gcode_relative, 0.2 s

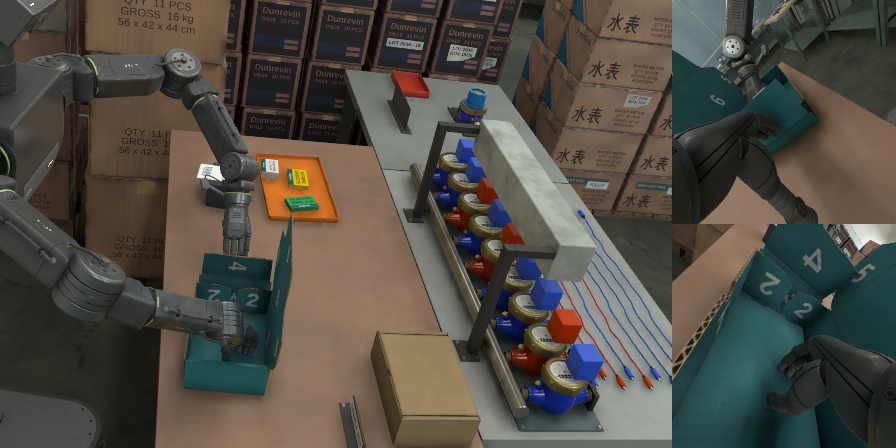R 569 -121 855, 0 1 -100, 30 95 1, 29, tips 13 19 104, 18 61 105, 3 60 105, -10 61 103, -23 63 92. L 512 119 939, 0 0 -100, -19 98 0, 81, tips 13 20 98, 17 -93 101, 3 -93 103, -10 -96 99, -23 -88 86. Base. Camera 652 -1356 2053, 5 83 -55, 98 5 18

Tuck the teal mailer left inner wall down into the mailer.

T1 G91 G1 X0.0 Y0.0 Z0.0 A0.0 B0.0 C0.0 S29.3
T1 M100 (thumb) -1.0 -0.5 0.3
T2 G91 G1 X2.3 Y-21.5 Z6.7
T2 M100 (thumb) 0.0 -2.2 0.9
T2 M100 (index) -0.1 3.0 2.0
T2 M100 (middle) 0.0 3.4 1.5
T2 M100 (ring) 0.0 3.4 2.1
T2 M100 (little) 0.0 1.4 0.7
